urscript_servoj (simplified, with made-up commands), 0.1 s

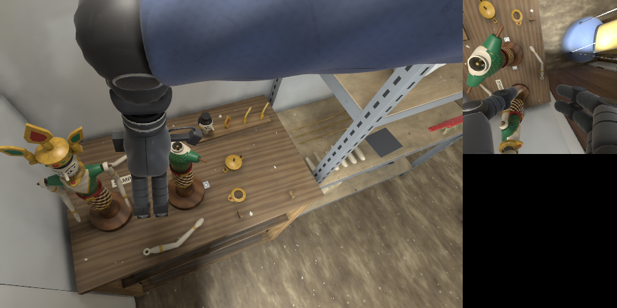R joints 119 10 -117 92 -61 37 4, 754 107 300, -14 12 -98, -97 17 16, 70, tips 0 -55 177, 15 39 168, -15 38 167. Torso joints 627. Base. Camera 528 70 801, 44 -23 -87, -33 -94 9
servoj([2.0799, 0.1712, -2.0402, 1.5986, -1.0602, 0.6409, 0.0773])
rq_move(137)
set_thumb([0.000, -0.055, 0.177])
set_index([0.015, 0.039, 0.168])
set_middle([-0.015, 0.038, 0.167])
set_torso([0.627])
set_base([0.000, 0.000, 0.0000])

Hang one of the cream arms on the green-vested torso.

servoj([2.0556, 0.1755, -2.0860, 1.6938, -0.9995, 0.5271, -0.0482])
rq_move(169)
set_thumb([0.000, -0.044, 0.170])
set_index([0.015, 0.028, 0.160])
set_middle([-0.015, 0.028, 0.160])
set_base([0.000, 0.000, -0.0002])
